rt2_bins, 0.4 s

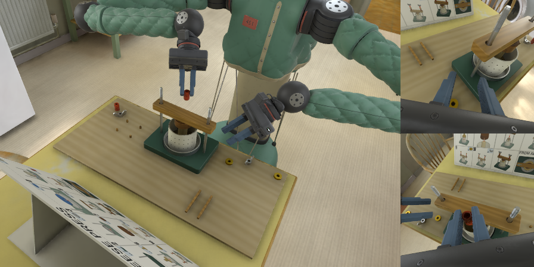R 683 -13 208, 67 42 -61, 53 -85 0, 17. L 689 140 122, 56 -58 -59, -72 -69 0, 38. Base. Camera 1281 327 704, -65 -31 -69, -50 86 9

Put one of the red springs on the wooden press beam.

0 146 187 157 129 128 126 230 118 144 104 130 128 184 166 128 128 128
